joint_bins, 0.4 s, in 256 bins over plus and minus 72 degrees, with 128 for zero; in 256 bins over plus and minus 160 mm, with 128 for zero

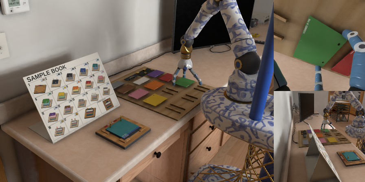R joints 29 34 13 116 -15 31 -7, 451 -130 788, 0 0 -100, 100 1 0, 142, tips 0 -112 126, 59 30 149, -63 32 149. Torso joints 479. Base. Camera -313 1235 1492, 57 -69 -45, -77 -64 1

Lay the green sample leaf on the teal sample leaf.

131 120 131 127 131 137 125 242 128 128 128 128 128 128 128 128 128 128 128 128 128
